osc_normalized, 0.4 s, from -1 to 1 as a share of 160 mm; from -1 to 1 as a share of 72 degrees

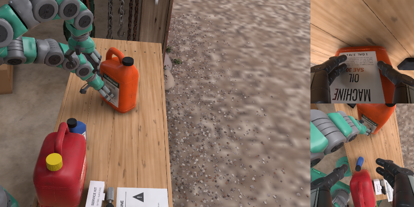R 545 -211 1245, 17 10 -98, 51 -86 0, 65, tips 0 -42 145, 12 40 147, -12 41 147. L 745 -125 949, 51 -12 -85, 23 97 0, 71, tips 0 44 145, 12 -44 146, -12 -44 146. Camera -150 -1013 1990, 63 42 -65, 62 -77 11

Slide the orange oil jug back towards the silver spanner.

[0.000, 0.000, 0.000, 0.000, 0.000, 0.000, -0.03, 0.000, 0.000, 0.000, 0.000, 0.000, 0.000, 0.000, 0.000, 0.000, 0.292, -0.007, -0.001, -0.001, 0.003, 0.011, -0.15, 0.000, 0.000, 0.000, 0.000, 0.000, 0.000, 0.000, -0.010, -0.002]
